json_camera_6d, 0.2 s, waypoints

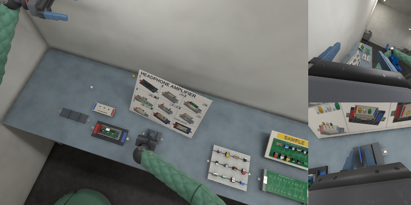R -25 186 1216, 18 -36 92, 95 29 -7, 29. L -307 -346 749, 99 15 7, -9 85 -52, 110. Camera 1230, 5 -39 -92
{"right": {"position": [-0.025, 0.186, 1.216], "rotation": [0.243, -0.887, -0.392, 0.954, 0.293, -0.070], "gripper": 0.029}, "left": {"position": [-0.307, -0.346, 0.749], "rotation": [0.137, -0.506, -0.852, -0.088, 0.850, -0.519], "gripper": 0.110}}

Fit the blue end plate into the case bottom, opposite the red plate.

{"right": {"position": [-0.026, 0.186, 1.216], "rotation": [0.244, -0.888, -0.391, 0.954, 0.293, -0.070], "gripper": 0.000}, "left": {"position": [-0.308, -0.346, 0.749], "rotation": [0.136, -0.506, -0.852, -0.088, 0.850, -0.519], "gripper": 0.110}}
